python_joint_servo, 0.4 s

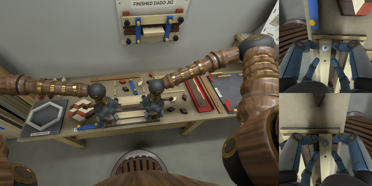R joints 41 89 -124 132 66 -66 -39, 437 -137 33, -1 0 -100, -71 71 1, 68, tips 0 -44 179, 43 2 178, 2 43 179, -43 -1 178. L joints 47 85 -119 134 65 -73 -42, 440 151 48, 0 0 -100, 69 72 0, 67, tips 0 43 179, 44 -1 179, 2 -43 178, -43 1 178. Torso joints 441. Base. Camera 108 -9 783, 55 -7 -83, -13 -99 0
right.servo_j([0.720, 1.556, -2.159, 2.304, 1.149, -1.156, -0.679])
right.gripper.move(0.068)
right.move_thumb(0.000, -0.044, 0.179)
right.move_index(0.043, 0.002, 0.178)
right.move_middle(0.002, 0.043, 0.179)
right.move_ring(-0.043, -0.001, 0.178)
left.servo_j([0.824, 1.480, -2.079, 2.334, 1.135, -1.279, -0.737])
left.gripper.move(0.067)
left.move_thumb(0.000, 0.043, 0.179)
left.move_index(0.044, -0.001, 0.179)
left.move_middle(0.002, -0.043, 0.178)
left.move_ring(-0.043, 0.001, 0.178)
torso.move(0.441)
base.move(0.000, 0.000, 0.000)

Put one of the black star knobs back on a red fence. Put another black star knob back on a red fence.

right.servo_j([0.730, 1.620, -2.095, 2.350, 1.228, -1.169, -0.733])
right.gripper.move(0.072)
right.move_thumb(0.000, -0.045, 0.179)
right.move_index(0.045, 0.001, 0.178)
right.move_middle(0.001, 0.045, 0.179)
right.move_ring(-0.045, 0.000, 0.178)
left.servo_j([0.869, 1.444, -1.949, 2.370, 1.203, -1.404, -0.187])
left.gripper.move(0.072)
left.move_thumb(0.000, 0.045, 0.179)
left.move_index(0.046, 0.000, 0.179)
left.move_middle(0.000, -0.046, 0.178)
left.move_ring(-0.046, 0.000, 0.179)
